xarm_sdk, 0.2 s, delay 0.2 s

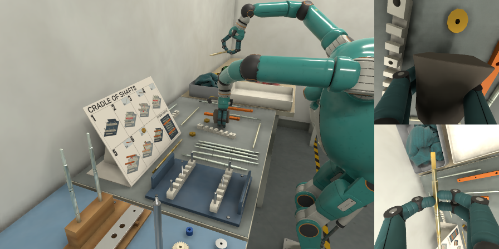R 604 -342 316, 40 -5 -91, -88 24 -40, 2, tips 0 -10 129, 12 9 130, -12 9 130. L 532 -30 17, -1 0 -100, 9 -100 0, 13, tips 0 16 146, 12 -14 147, -12 -14 147. Base. Camera 288 1088 554, 33 -84 -43, -93 -37 1
right.set_servo_cartesian([604.5, -342.4, 315.7, -156.3, 3.0, -104.1])
right.set_gripper_position(17)
right.move_thumb(0.0, -10.5, 128.7)
right.move_index(11.5, 8.9, 129.6)
right.move_middle(-11.5, 9.3, 129.6)
left.set_servo_cartesian([531.5, -29.6, 17.1, -179.7, 0.6, 5.1])
left.set_gripper_position(87)
left.move_thumb(0.0, 15.9, 145.5)
left.move_index(11.5, -14.5, 146.9)
left.move_middle(-11.5, -13.9, 146.6)
base.move(0.0, 0.0, 0.0)

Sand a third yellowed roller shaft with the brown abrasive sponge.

right.set_servo_cartesian([604.6, -342.3, 315.8, -156.3, 3.1, -104.1])
right.set_gripper_position(0)
right.move_thumb(0.0, 4.8, 118.3)
right.move_index(11.5, -3.8, 122.1)
right.move_middle(-11.5, -7.1, 116.9)
left.set_servo_cartesian([531.4, -29.4, 16.1, -179.7, 0.6, 5.1])
left.set_gripper_position(649)
left.move_thumb(0.0, 61.9, 147.1)
left.move_index(11.5, -57.7, 148.3)
left.move_middle(-11.5, -61.3, 148.3)
base.move(-0.2, 0.1, 0.0)
